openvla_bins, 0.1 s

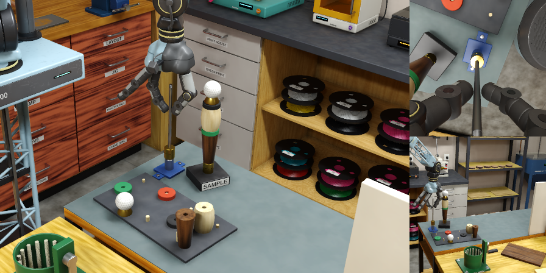R -87 -77 1530, -5 87 49, -90 -26 37, 9, tips 0 -18 176, 30 121 160, 0 15 178, -30 125 157. Base. Camera 1760, 4 -87 -49

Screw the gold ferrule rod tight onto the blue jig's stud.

128 128 128 128 128 128 0 128 129 128 128 128 128 128 127 128 128 128 128 128 128 128
